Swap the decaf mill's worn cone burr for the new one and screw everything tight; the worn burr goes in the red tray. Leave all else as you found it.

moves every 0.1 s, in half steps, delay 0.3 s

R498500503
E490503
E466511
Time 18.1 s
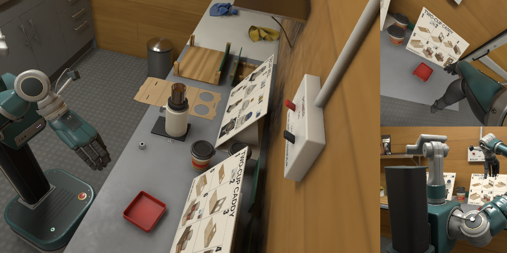C547 R439660368501600500589499454096t515488623i521606624m504606625r487607622l472604602e358648333

R501498503 E432522
E399532
E376539
E369542
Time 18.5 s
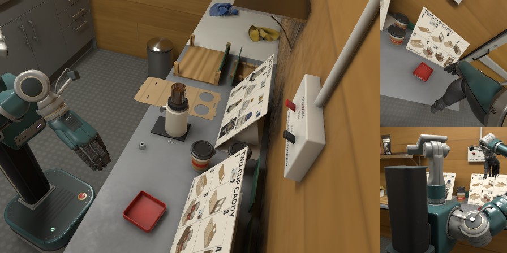C547 R439660368501600500589500454096t515488623i521606624m504606625r487607622l472604602e357649333

E379539
E405531
E441519
hold
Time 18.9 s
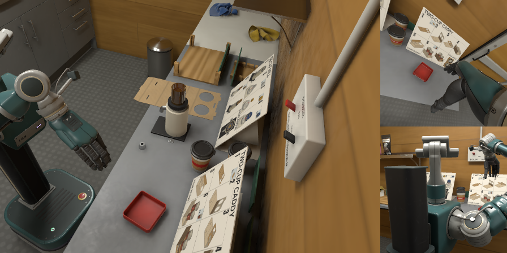C547 R439660368501600500589500454096t515488623i521606624m504606625r487607622l472604602e358648333

hold
hold
hold
hold
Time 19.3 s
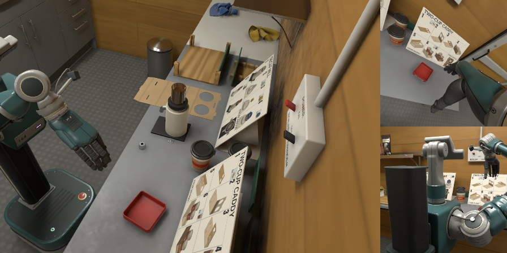C547 R439660368501600500589500454096t515488623i521606624m504606625r487607622l472604602e358648333

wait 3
R499500502
Re498496494
Re498492492
Re498490492
R499502504e498490492
Re497488490
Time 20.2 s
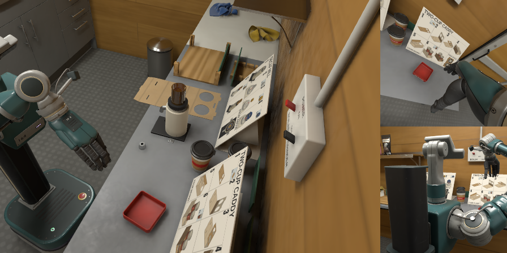C547 R439660368501600500589500454096t515488623i521606624m504606625r487607622l472604602e357648332

Re499486488
Re497484488
Re497482488
Re497482488
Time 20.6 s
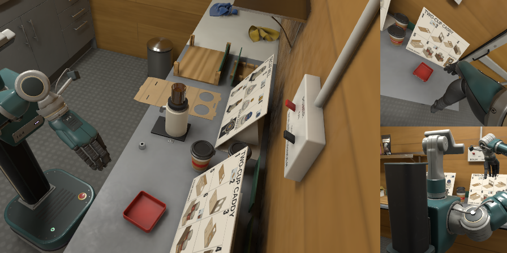C547 R439660368501600500589500454096t515488623i521606624m504606625r487607622l472604602e357645331

Re497480488
Re497480488
Re497480488
Re499480488
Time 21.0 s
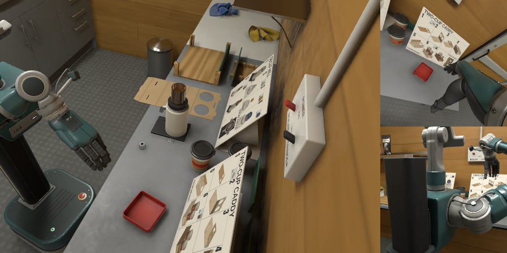C547 R439660368501600500589500454096t515488623i521606624m504606625r487607622l472604602e357641329

Re499478488
Re497476488
R497500503e497478488
Re497478490
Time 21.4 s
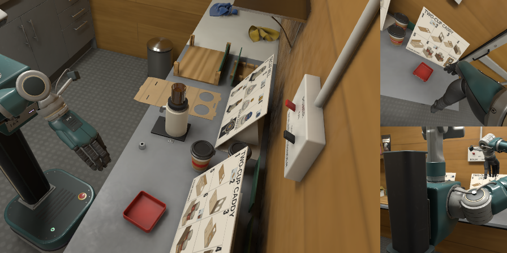C547 R439660368501600500589500454096t515488623i521606624m504606625r487607622l472604602e356637327

Re497478490
Re500478492
Re500478492
Re500478492
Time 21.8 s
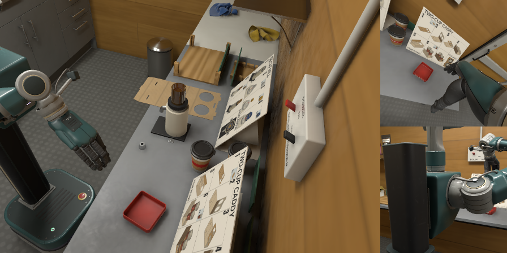C547 R439660368501600500589500454096t515488623i521606624m504606625r487607622l472604602e356631325

Re498476492
Re500476494
R499498504e500476494
Re500478494
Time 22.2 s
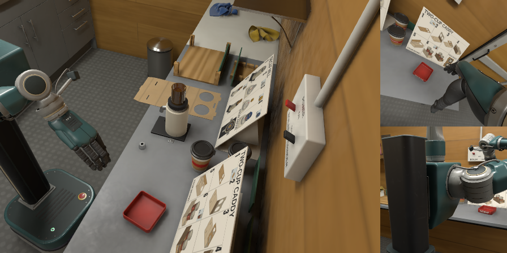C547 R439660368501600500589500454096t515488623i521606624m504606625r487607622l472604602e356626323

Re500478494
Re500482494
R499498502e499486496
Re499490496
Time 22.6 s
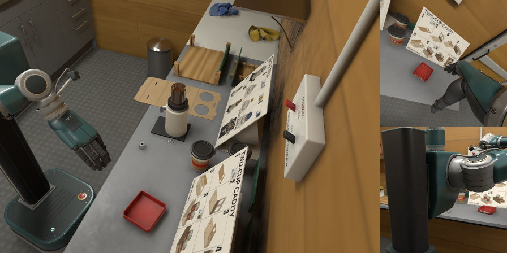C547 R439660368501600500589500454096t515488623i521606624m504606625r487607622l472604602e356621322

hold
Re499492498
hold
R499496502e498494499
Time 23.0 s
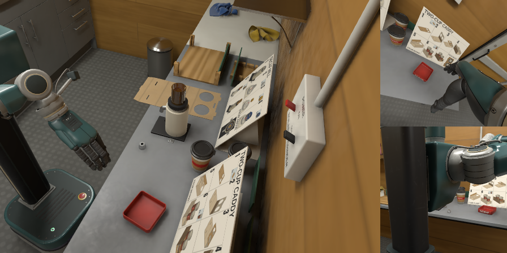C547 R439660368501600500589500454096t515488623i521606624m504606625r487607622l472604602e356617321

hold
hold
hold
B502503502
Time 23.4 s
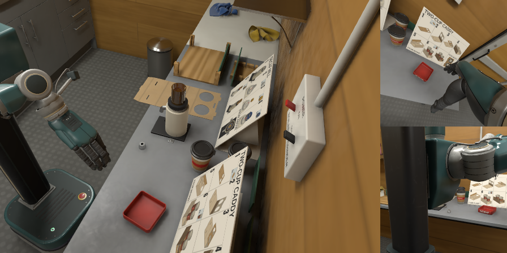C547 R439660368501600500589500454096t515488623i521606624m504606625r487607622l472604602e356616321

B507511507
B514522515
B522534522
B528544528
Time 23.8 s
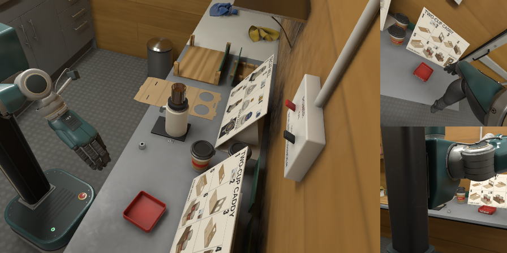C547 R440660368501600500589499455096t515488623i521606624m504606625r487607622l472604602e357616321

B532550532
B533553535
B533553535
B531551533
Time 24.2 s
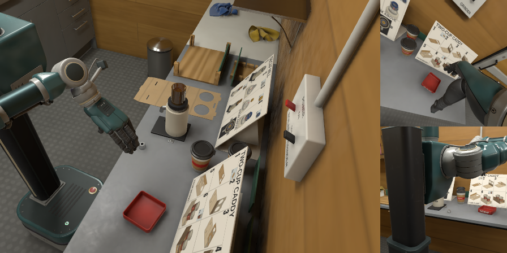C547 R461660385501600500592500461096t515488623i521606624m504606625r487607622l472604602e378616331

B528545529
B523536523
B516525517
B509513509
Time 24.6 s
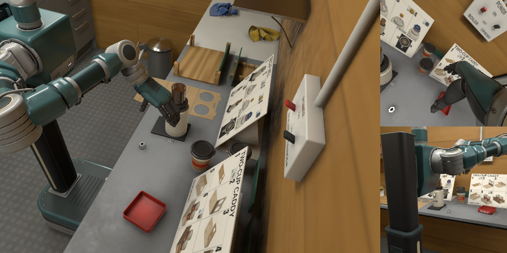C547 R488660412500600500595500470096t515488623i521606624m504606625r487607622l472604602e410616349

hold
hold
hold
hold
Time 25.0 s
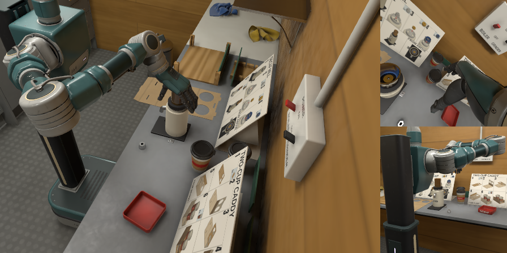C547 R499660425500600500597500474096t515488623i521606624m504606625r487607622l472604602e427616360

hold
hold
hold
hold
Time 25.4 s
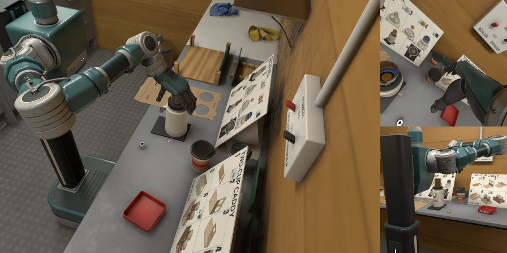C547 R498660423501600501597500474096t515488623i521606624m504606625r487607622l472604602e426616360

E497501
E481511
E453528
E424546
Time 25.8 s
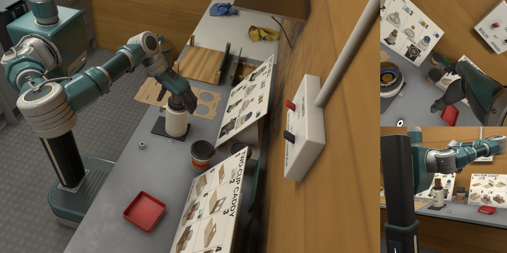C547 R498660424501600500597500474096t515488623i521606624m504606625r487607622l472604602e427616360

E411554
E420548
E448532
hold
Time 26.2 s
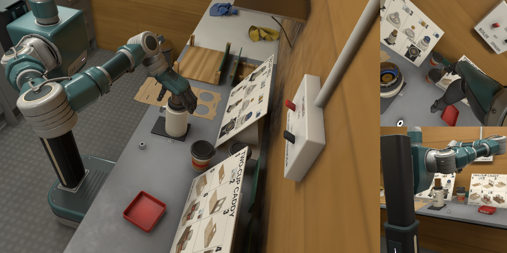C547 R498660424501600500597500474096t515488623i521606624m504606625r487607622l472604602e427616360

hold
hold
hold
hold
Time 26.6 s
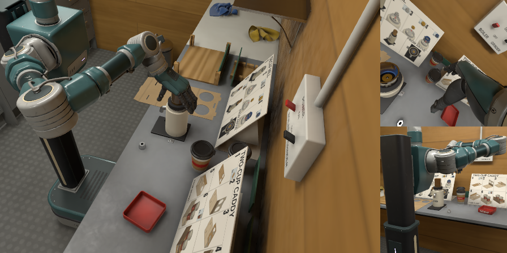C547 R498660424501600500597500474096t515488623i521606624m504606625r487607622l472604602e427616360

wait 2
Rr500498500
Ri501500500m501500500r500475500l501490505
Ri502500500m502500500r501445484l504460505
Ri502500500r502442458l507438483
Rr502465448l506450456
Rr501489464l503478457
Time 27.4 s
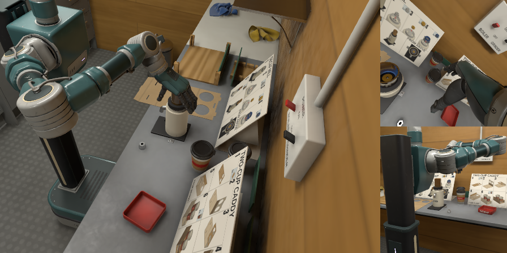C547 R498660424501600500597500474096t515488623i521606624m504606625r487598622l472602604e427616360

Rr501499485l500499478
Rl500501494
R499494503l501500498
R500474504500502500500l501500498
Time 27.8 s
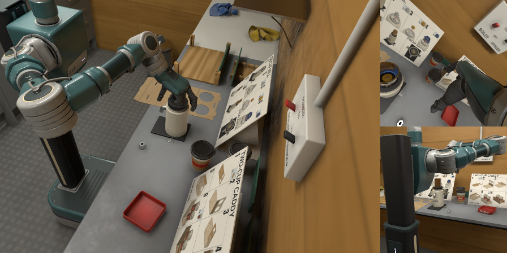C547 R498660424501600500597500474096t515488623i523606624m506606625r490540570l479537568e427616360

R499456507498512501500
R497460515498540501500l500500498
R498476522498570501500
R499492528498588501500l500500499e561448576
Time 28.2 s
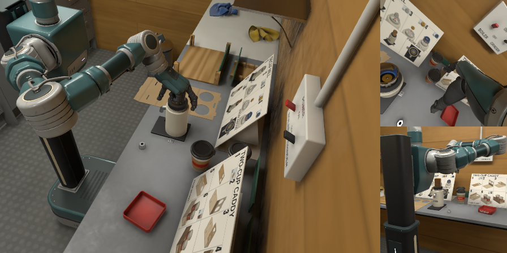C547 R498658424501600500596500474096t515488623i523606624m506606625r490540566l479538562e427615361

R500498530498594501500e551426593
R498500529497596499500e538410605
R496500525497596499500e526412613
R496500525497594499500e524434610
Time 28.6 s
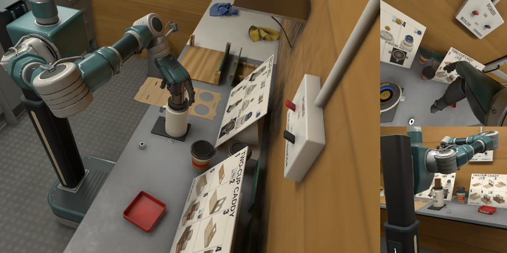C547 R498653427500600500576501436096t515488623i523606624m506606625r490540566l479538560e436606372

R498500526499594498500e532474592
R498502526500594500500e535494579
R498502526498594501500e532502574
R498500526498594501500e531512560
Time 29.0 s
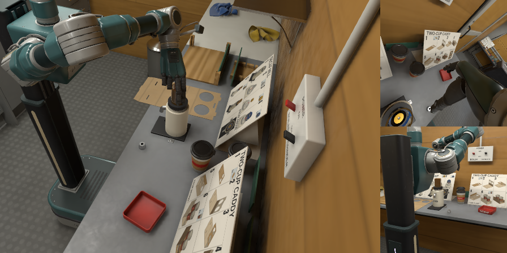C547 R498653433500600500517500401096t515488623i523606624m506606625r490540566l479539560e442589395

R497502527500594500500e530524543
R497504527500594500500e527528528
R497502527500594500500e521526518
R497502527500594500500e517526502
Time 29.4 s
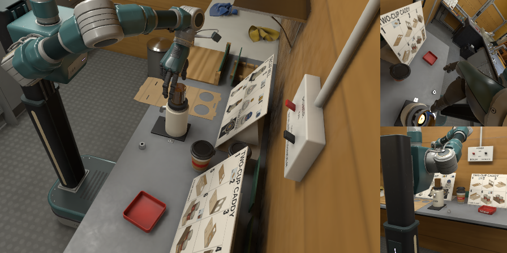C547 R498653437500600500458500409096t515488623i523606624m506606625r490540566l479539560e448589410

R496502525500594500500
R496504525500594500500
R497504524499594498500e497518458
R497504524499594498500e490518441
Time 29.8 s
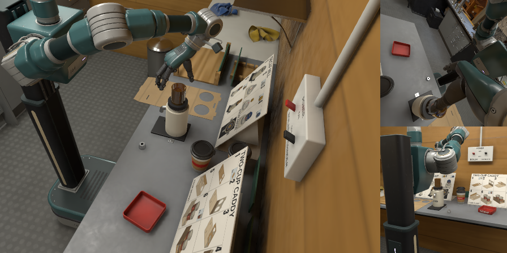C547 R497654443500600500406500465096t515488623i523606624m506606625r490540566l479539560e453594414

R496502525500594500500e481512433
R496502525502596499500e474510425
R497502527501596497500e465498428
R497502527501594497500
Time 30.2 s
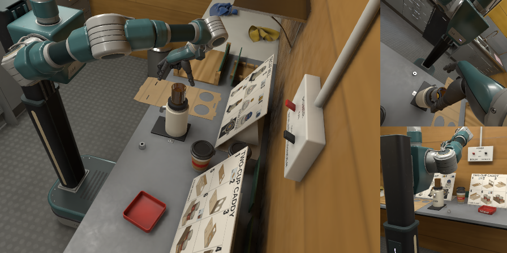C547 R497655448500600499406500533096t515488623i523606624m506606625r490540566l479539560e452597406

R496500530501592497500
R495502528501590497500
R496502525501582497500
R496500518501562497500
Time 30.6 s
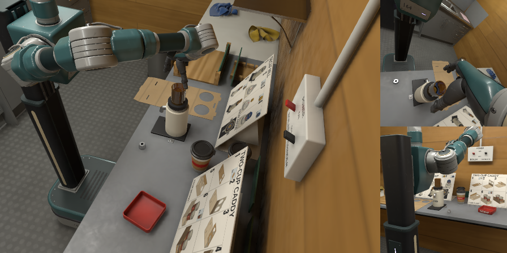C547 R497655453500600499449500586096t515488623i523606624m506606625r490540566l479539560e445595392

R498500513501542497500
R498502508500522500500
R497500504500506500500
hold
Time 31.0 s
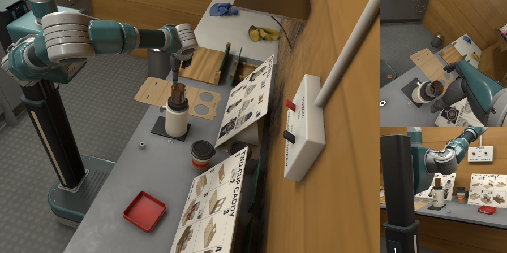C547 R496656458500600500504500600096t515488623i523606624m506606625r490540566l479539560e435586388

hold
hold
hold
hold
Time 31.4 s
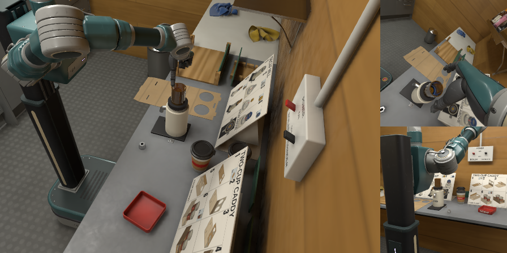C547 R497656458499600500513500599096t515488623i523606624m506606625r490540566l479539560e434585388

hold
hold
R497500504
R497500506
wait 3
R503526505t500503501i500494501m500497500
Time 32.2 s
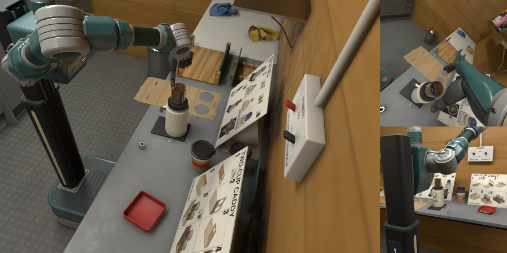C547 R496656459500600500513500599096t515488623i523606624m506606625r490540566l479539560e434584388

R508556507t500509501i500488501m500491500
R514580508t500512501i500486501m500488500
R516584509t500512500i501488500m500488500
R511572508t500511500i501489500m500488500
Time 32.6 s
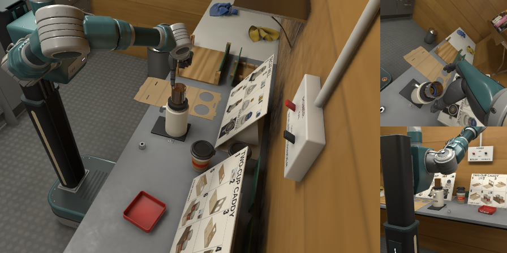C547 R496657459500600500513500599096t515488623i523604625m506606625r490540566l479539560e434585388

R505554504t500513500i500489500m500488500
R500528504499502498500t500514500i500489500m500488500
Rt500512500i500488500m500488500
Rt500498500i500497500m500488500
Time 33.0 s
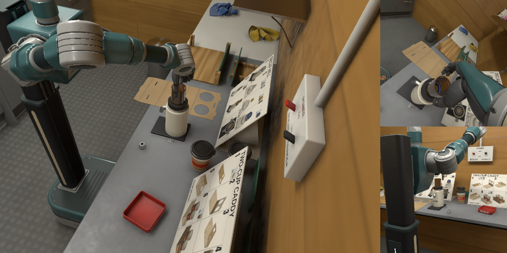C547 R500672460499600500513500599073t515502624i524588626m506592625r490540566l479539560e442593389

R499500503500498500500t500506499i499497499m500498499
R498500501500496500500t501522497i498491498m500494497r500500497l500501498
R498500501500492500500t503536493i498485497m500489496l501500497
R499498503500476500500t503537491i498482496m500485495r500500497l501500497
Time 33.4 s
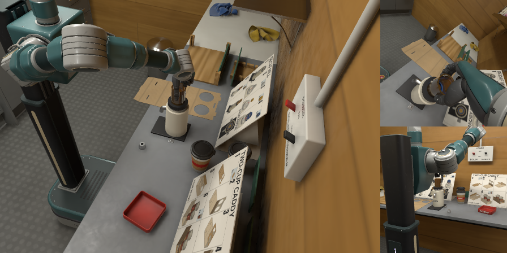C547 R500678460500600500514500599052t515511625i524577626m506579626r490540566l479539560e443594389

R499498503500454500500t502537490i498479495m500482495r500500497l501500497
R497498504500424500500r500500497e541548521
R496498505500402500500t496536490r500500497l500500498e554566536
R497498504500392500500r500500497l500500498
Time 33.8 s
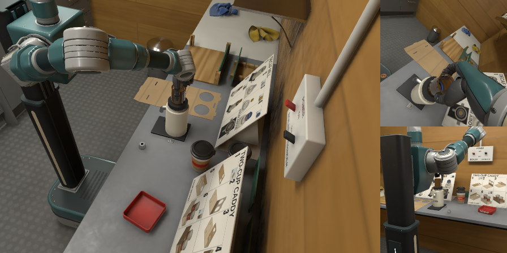C547 R500678460500600500505500600050t518513624i523577625m505578625r490540563l479539557e444597389

R499498503501390502500
R500498504501388502500i498480496r500501498l500501498
R500498504500390500500
R500498504500390500500e533540580
